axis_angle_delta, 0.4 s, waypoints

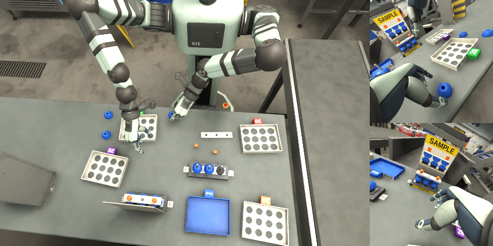R 559 -196 1003, 11 40 -91, 96 -27 0, 38, tips 12 4 104, 13 74 105, 6 36 62, -8 33 55. L 379 -113 924, -11 -40 -91, -97 26 1, 39, tips 13 -4 105, 12 -74 105, 5 -37 62, -8 -34 56. Base. Camera 828 13 1771, -43 -8 -90, -10 99 -4

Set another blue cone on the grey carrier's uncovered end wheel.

right position: 0.0 0.0 0.0; rotation: -0.38 0.01 0.92 0.9; gripper: 3.9; thumb: 0.1 0.0 0.0; index: 0.0 -0.1 0.0; middle: 0.0 0.0 0.0; ring: 0.0 0.0 -0.1
left position: -0.2 -0.7 -1.8; rotation: 0.41 0.01 -0.91 0.2; gripper: 3.3; thumb: 0.0 -0.4 0.0; index: 0.0 0.4 0.0; middle: 0.0 0.0 0.0; ring: 0.0 0.0 0.0
base: 0.0 0.0 0.0
